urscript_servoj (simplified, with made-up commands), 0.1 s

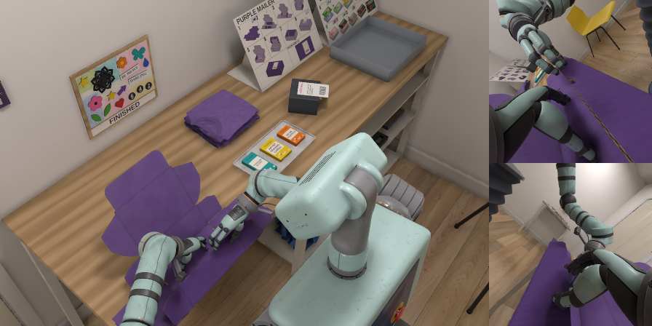R joints 23 35 -25 110 99 -72 -25, 402 -69 865, 6 37 -93, 16 92 37, 48, tips 14 11 105, 18 72 105, 3 71 105. L joints 49 29 -51 88 91 -70 -21, 457 6 812, 6 -3 -100, -1 100 -3, 81, tips 12 11 103, 18 -89 104, 4 -92 105. Torso joints 256. Base. Camera -118 451 1974, 45 -52 -73, -76 -65 0
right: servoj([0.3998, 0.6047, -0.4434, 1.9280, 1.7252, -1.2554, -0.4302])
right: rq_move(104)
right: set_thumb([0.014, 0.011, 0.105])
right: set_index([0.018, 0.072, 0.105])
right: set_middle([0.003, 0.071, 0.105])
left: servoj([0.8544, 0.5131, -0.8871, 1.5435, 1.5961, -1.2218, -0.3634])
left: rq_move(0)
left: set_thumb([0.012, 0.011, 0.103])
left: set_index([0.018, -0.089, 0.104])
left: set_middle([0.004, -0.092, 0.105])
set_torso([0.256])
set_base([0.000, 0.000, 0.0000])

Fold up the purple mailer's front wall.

right: servoj([0.4149, 0.6054, -0.4498, 1.9110, 1.7366, -1.2674, -0.4418])
right: rq_move(93)
right: set_thumb([0.006, 0.007, 0.104])
right: set_index([0.018, 0.071, 0.105])
left: servoj([0.8440, 0.5069, -0.8900, 1.5267, 1.5931, -1.2147, -0.3837])
left: rq_move(21)
left: set_thumb([0.017, 0.005, 0.105])
left: set_middle([0.005, -0.086, 0.106])
set_base([0.000, 0.000, 0.0002])
